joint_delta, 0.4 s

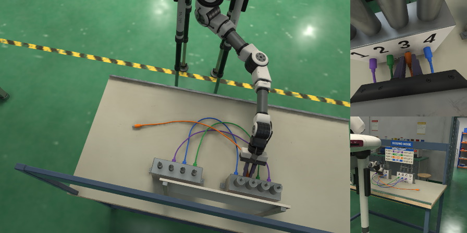R joints -56 83 80 55 98 51 2, 983 311 922, 69 -3 -72, -2 -100 2, 16. Torso joints 619. Base. Camera 1308 26 2149, -40 -7 -91, -19 98 1

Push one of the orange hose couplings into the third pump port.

R516499497475498492511484 B500500500
